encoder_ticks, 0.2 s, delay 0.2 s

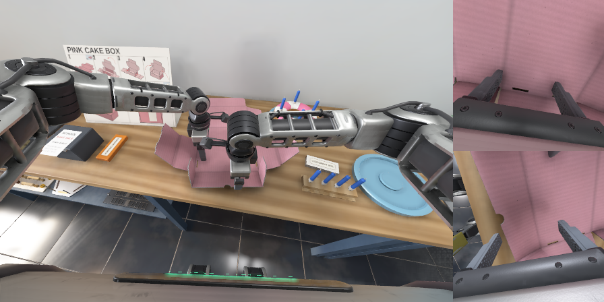R joints 73 21 -93 112 62 -88 -1, 368 -22 61, 17 0 -98, 98 5 17, 103. L joints 86 21 -112 78 91 -66 -30, 491 101 15, 0 1 -100, -100 -5 0, 91. Torso joints 463. Base. Head 2 52. Camera 113 3 479, 62 2 -79, 3 -100 0
2879,2288,994,3321,2755,1047,2038,103,3027,2286,770,2933,3084,1294,1708,91,463,0,0,2048,2070,2639

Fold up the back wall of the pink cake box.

2841,2290,957,3308,2678,1088,2049,103,3014,2280,765,2921,3079,1306,1707,91,462,0,0,2048,2069,2639
